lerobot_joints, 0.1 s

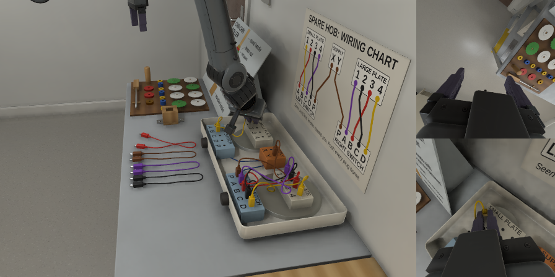R joints 19 77 -92 84 21 16 62, 319 -477 79, 57 39 -73, 56 -83 0, 11. L joints -38 7 -6 140 9 -101 0, 214 238 215, 0 0 -100, 0 -100 0, 94. Torso joints 786. Base. Camera -260 -1206 589, 42 73 -54, 87 -49 1
{"right_j1.pos": 18.6, "right_j2.pos": 76.7, "right_j3.pos": -92.3, "right_j4.pos": 83.6, "right_j5.pos": 21.0, "right_j6.pos": 16.1, "right_j7.pos": 61.6, "right_grip.pos": 11, "left_j1.pos": -37.9, "left_j2.pos": 7.2, "left_j3.pos": -6.2, "left_j4.pos": 139.6, "left_j5.pos": 9.3, "left_j6.pos": -101.4, "left_j7.pos": 0.1, "left_grip.pos": 100, "t1.pos": 786.1, "forward.pos": 0.0, "left.pos": 0.0, "turn_left.pos": 0.0}

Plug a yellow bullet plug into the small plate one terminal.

{"right_j1.pos": 18.4, "right_j2.pos": 75.5, "right_j3.pos": -92.2, "right_j4.pos": 82.4, "right_j5.pos": 20.8, "right_j6.pos": 15.8, "right_j7.pos": 61.6, "right_grip.pos": 0, "left_j1.pos": -37.9, "left_j2.pos": 7.2, "left_j3.pos": -6.1, "left_j4.pos": 139.7, "left_j5.pos": 9.4, "left_j6.pos": -101.5, "left_j7.pos": 0.0, "left_grip.pos": 100, "t1.pos": 785.7, "forward.pos": 0.0, "left.pos": -0.2, "turn_left.pos": 0.0}
